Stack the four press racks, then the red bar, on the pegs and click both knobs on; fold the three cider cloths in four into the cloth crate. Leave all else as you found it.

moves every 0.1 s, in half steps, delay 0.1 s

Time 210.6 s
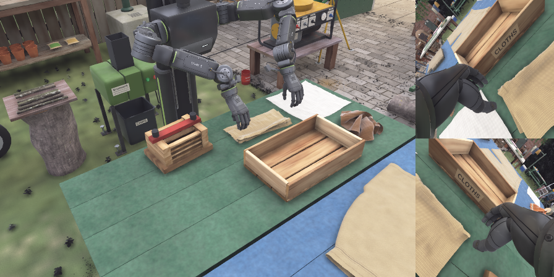C537 R524693524494600507565509424043t512511604i518567605m503567605r489568602l477570591e441618542 L578693559496600509458490590043t512489605i517433605m503433606r489432602l477430592e583623647

hold
hold
R500498502 L498500502
hold
hold
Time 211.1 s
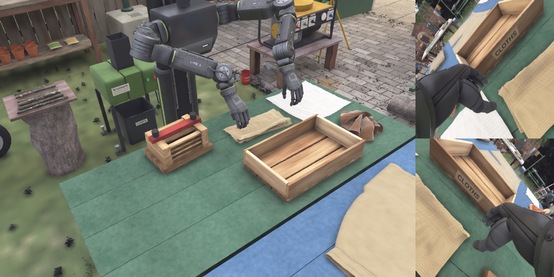C537 R524692524494600507565509424043t512511604i518567605m503567605r489568602l477570591e440617542 L578692559496600508458491591044t512489605i517433605m503433606r489432602l477430592e584622648

hold
R504498508498492500500 L502496504
R509498514498484500500r500499500l500499500 L504494508
R515500523498474498500e508502500 L507492514498500500500
R519502529500468498500t500501500m500499500e508502500 L509490516
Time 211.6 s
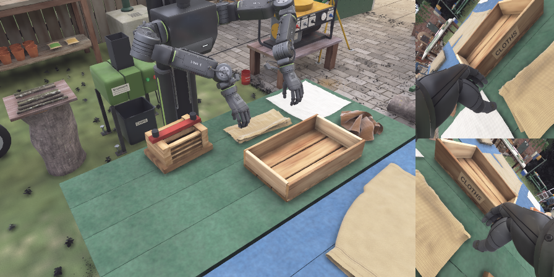C537 R525692526494600506570508429043t512511604i518567605m503567605r489567602l477569591e441617542 L578692560496600508458492591044t512489605i517433605m503433606r489432602l477430592e584622649

R520502533500464498500i500499500e510504500 L513488519498498498500
R522502533500462498500e510506500 L513488519498498498500
R523504531500460498500e510508500 L513488519
R523506531500460496500r500499500l500499500 L511488519498500500500
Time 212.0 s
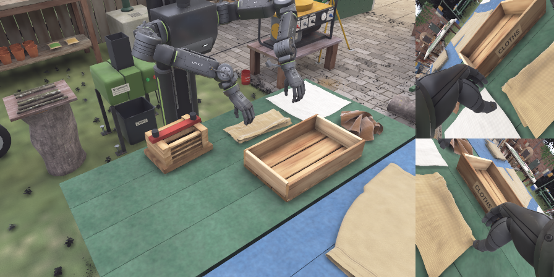C537 R529693531494600504584507447042t512512604i518566605m503567605r489567602l477569591e442618542 L581690563497600506458493590044t512489605i517433605m503433606r489432602l477430592e585621652

R521506529498460496500t500501500i500499500m500499500 L511488519498500500500
R521508529498462498500i500500501 L511488519498500498500
R519508529498462498500t501507500i500497500m500498500 L513488519498498498500
R519508529500462498500t500501500i500499500m500499500r500499500l500499500 L513488519
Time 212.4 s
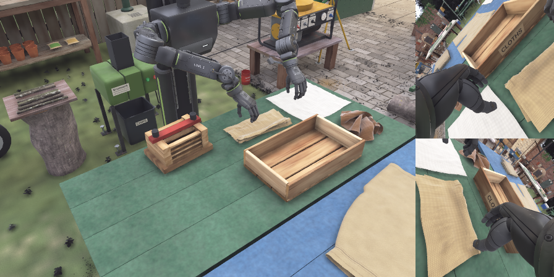C537 R533694536494600502595506468040t512514604i518566606m503566605r489566602l477568591e444620542 L583688566498600505457494590044t512489605i517433605m503433606r489432602l477430592e587621656

R519510529500462498500 L511488519498498500500
R519512527500462498500t500498500r500499500 L511488519
R519512527500460496500 L511488519498500498500
R517512525500460496500t500501500i500499500m500499500r500499500l500499500e516526501 L513488521498500498500
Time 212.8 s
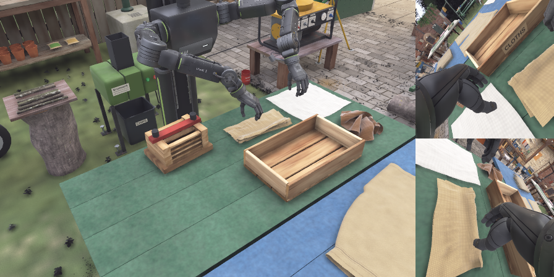C537 R537696541495600501599505491038t513514604i518565605m503565605r490565602l476567591e446624541 L586686569498600504457495590044t512489605i517433605m503433606r489432602l477430592e588620660

R517512525500460496500e516530501 L511490519498500498500e503494518
R515512525498462498500e518534501 L511490519
R517514527500462498500e518544501 L511488519498498500500
R517518527500462498500t500501500i500499500r500499500l500499500e520546503 L511488519498498500500
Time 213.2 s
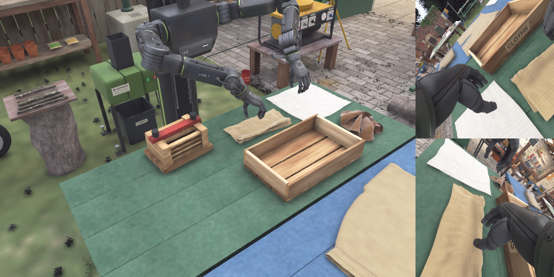C537 R540699545497600499599504514037t513515604i518564605m503564605r490565602l476567591e448629542 L588684572499600503456497590044t512489605i517433605m503433606r489432602l477430592e588619664

R517522527502460496500e520548505 L511488519
R517526525500460496500e526554507 L511488519498500498500
R513530521500462496500e524552509 L511488519498500498500
R511536519500464496500 L511488519496500498500
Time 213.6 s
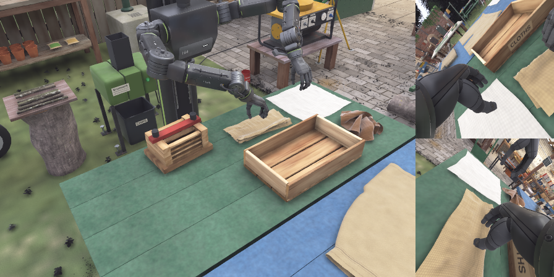C537 R543703549498600499593502537036t513515604i518563605m503564605r490564602l476566591e452638543 L590683575500600502456498590044t512489605i517433605m503433606r489432602l477430592e589619668

R507540512500470496500 L509490516
R504546508500476498500 L509492514
R500546504 L507492512
R498542502 L504494508500498500500
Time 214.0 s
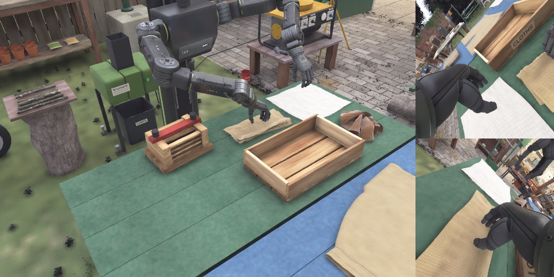C537 R545711551500600500586500551036t513516604i518563605m503564605r490564602l476566591e455646545 L592681577500600500456500590044t512489605i517433605m503433606r489432602l477430592e589619671

R496528500 L502496506
hold
L498498502
hold
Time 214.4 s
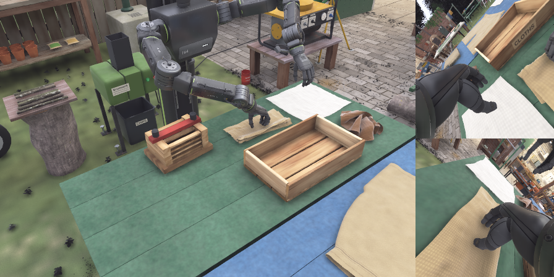C537 R545715550500600500586500551036t513516604i518563605m503564605r490564602l476566591e456648545 L593681578500600500455500589044t512489605i517433605m503433606r489432602l477430592e589619672

hold
hold
hold
L496498500
hold
hold
L496498502
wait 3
R498500502
R498502502
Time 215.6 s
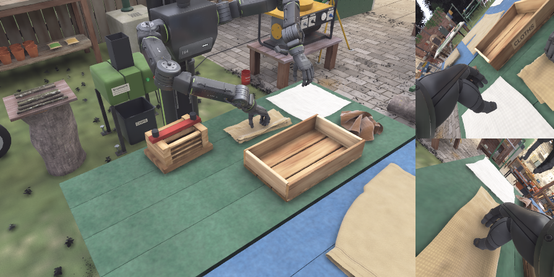C537 R545715550500600500586500551036t513516604i518563605m503564605r490564602l476566591e456648545 L593681578500600500455500589044t512489605i517433605m503433606r489432602l477430592e589619672

R498504502
R498504502
R498506500
R498506500m500499500
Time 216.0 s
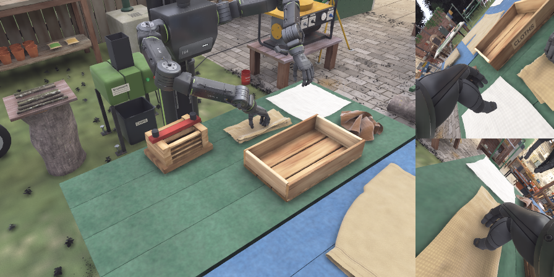C537 R545715551500600500586500551035t513515604i518563605m503564605r490564602l476566591e456649545 L593681578500600500455500589044t512489605i517433605m503433606r489432602l477430592e589619672

R498506500t500508499i500496500m500498500r500495500l501495501
Rt502528492i500485497m500492498r500494500l501494500
Rt505543479i499476492m500487496r500494500l500494500
Rt505538479i499476491m500486496r500494500l500494500
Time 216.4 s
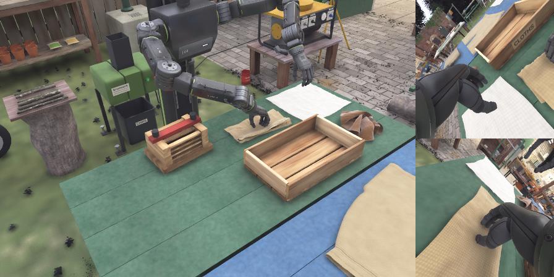C537 R545716550500600500586500551005t514537599i517552603m503557603r490559602l477560591e456649545 L593681578500600500455500589044t512489605i517433605m503433606r489432602l477430592e589619672

Rt502519490i499485495r500494500l500494500
R496502502t501509497i500489498m500495500r500494500l500494500
R496504502t501502501i501492499m500498501
Rt500497502i501495499r500496500l500496500
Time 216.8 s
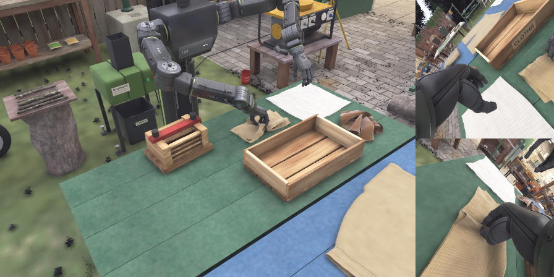C537 R545716551500600500586500551000t514540599i517551604m503553604r490552603l477554592e456649545 L592681578500600500455500589044t512489605i517433605m503433606r489432602l477430592e589619672

Rt500497502i500496499m501499500r500498500l500498500
Rt499492503i500499500m500501500r500501500l500501500
Rt499487504i500504501m500503501r500505500l500505500
Rt499486504i500505501m500504501l500506500
R496504500t499491503i500503501m500501501r500501500l500502500
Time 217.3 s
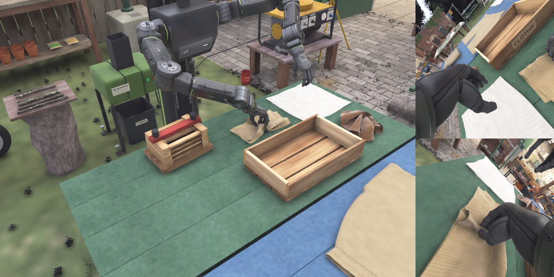C537 R545716551500600500586500551008t513531602i517551604m503553604r490553603l477555592e456649545 L593681578500600500455500589044t512489605i517433605m503433606r489432602l477430592e589619672

Rt500502500i500500501r500495500l500495500
Rt501515495i500494498m500497499
Rt503526489i500488496m500494498
Rt506536477i499480491m501489496
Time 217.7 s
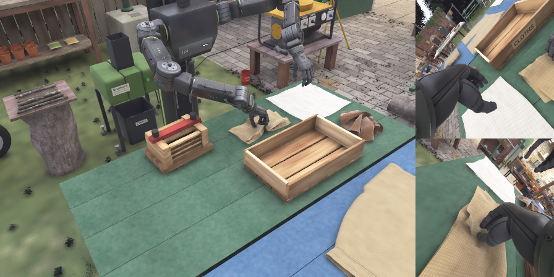C537 R545716551500600500586500551005t514534602i517550604m503552604r490550603l476552592e456649545 L593681578500600500455500589044t512489605i517433605m503433606r489432602l477430592e589619672

Rt507537469i499476487m501487494
R496506502t507537467i498475486m501487494r500498500l500499500
Rt506537467i496474486m500486494l500498500
Rt507537467i497473485r500497500
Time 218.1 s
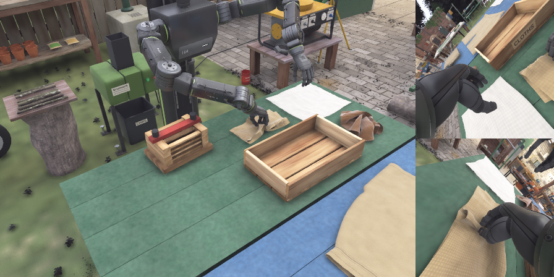C537 R545716551500600500586500551000t514539601i518550604m504550604r490549603l476550592e456649545 L592681578500600500455500589044t512489605i517433605m503433606r489432602l477430592e589619672

Ri498472485m500485493l500497500
R498504500t508537467r500498499
Rt508537466i498471484r500498499
Rt508538466i498470484r500499500l501498500
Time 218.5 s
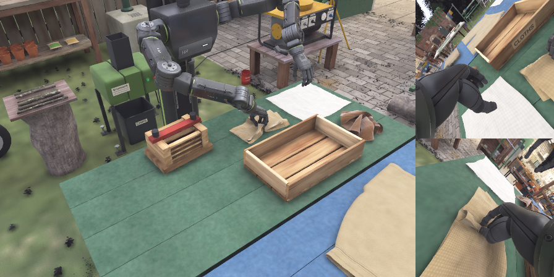C537 R545716551500600500586500551000t514540600i518551604m501546603r490545602l476547592e456649545 L592681578500600500455500589044t512489605i517433605m503433606r489432602l477430592e589619672

R496506500
Rm504488494
Ri498469483r500499500l500499500
Rt508538465
hold
Rm503487493
hold
R498506502
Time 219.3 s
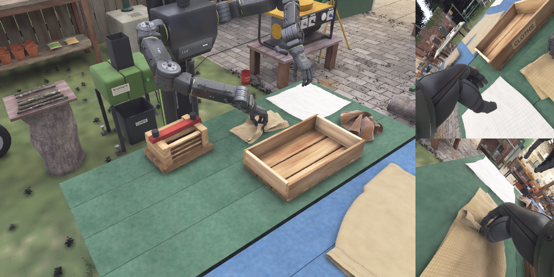C537 R545716550500600500586500551000t514540601i518551605m503546604r489544602l477545592e456649545 L593681578500600500455500589044t512489605i517433605m503433606r489432602l477430592e589619672

R498502502
R496496502
R496488500500498500500
R496480500i497469482
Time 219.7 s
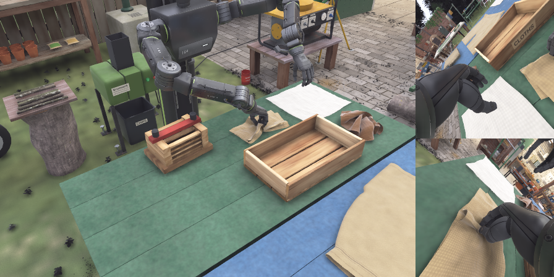C537 R545715551500600500586500551000t515540601i519551605m505546604r489544602l477545592e456649545 L593681578500600500455500589044t512489605i517433605m503433606r489432602l477430592e589619672

R496474502
R496470502i497468482
R498472502
R498476500
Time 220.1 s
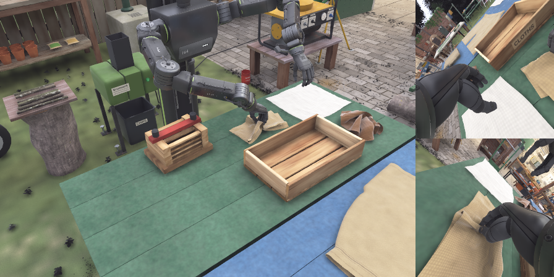C537 R545711551500600500585500552000t515540601i519551605m505546604r489544602l477545592e455646544 L593681578500600500455500589044t512489605i517433605m503433606r489432602l477430592e589619672

R498482500r500499500l500499500
R498486500t507539464
Rm499486493
hold
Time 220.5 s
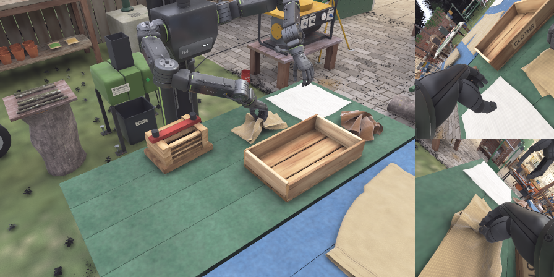C537 R545708550500600500585500552000t515540601i519551606m505546604r489543602l477545592e455645544 L593681578500600500455500589044t512489605i517433605m503433606r489432602l477430592e589619672

Ri497468481
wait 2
R498492502
R498484502
R496476502
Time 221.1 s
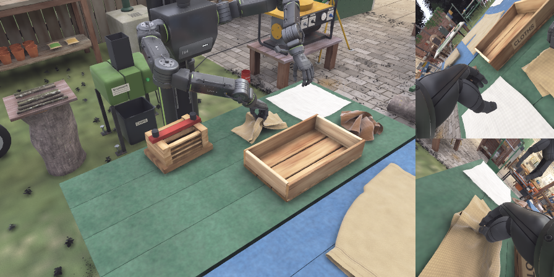C537 R545707550500600500585500552000t515540601i519551606m505546604r489543602l477544592e454645544 L593681578500600500455500589044t512489605i517433605m503433606r489432602l477430592e589619672

R496470502
R498466502
R498466502
R498468502
